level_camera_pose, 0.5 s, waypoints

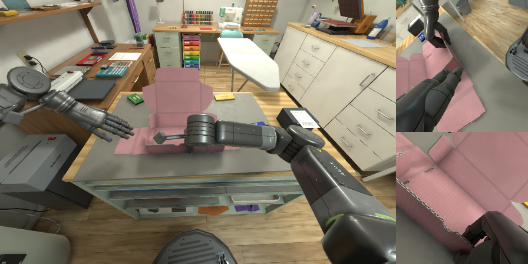R -18 439 301, 1 100 -8, -17 8 98, 0, tips 16 41 123, 20 53 125, 5 52 124, -13 50 121, -28 51 109. L -343 384 311, -8 100 0, -100 -8 -4, 30, tips 55 -104 75, 27 -143 97, 4 -154 102, -18 -145 97, -40 -121 88. Base. Head -9 39. Camera 468, 2 74 67, 100 -3 0
R496610325501600492483508598000t500500500i500500500m500500500r500500500l500500500 L414596328492600500400492496030t500500500i500500500m500500500r500500500l500500500 B500500500 E500500

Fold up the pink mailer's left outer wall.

R496611325502600491483509598000t503535480i499479489m500492496r501495498l500501500 L389610322507600501401507493030l499498497
